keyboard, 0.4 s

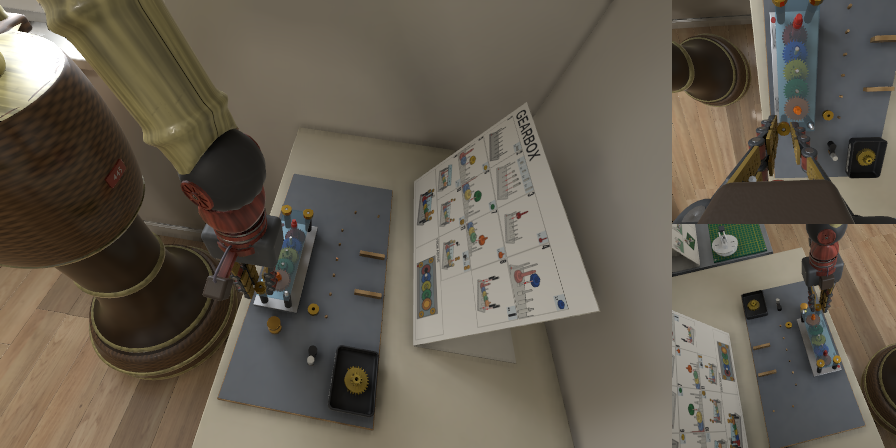R -98 510 224, 0 100 0, 99 0 -15, 20. Base. Camera 606, 5 82 57, 100 -6 0

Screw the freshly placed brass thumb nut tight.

> k1 e51 z14
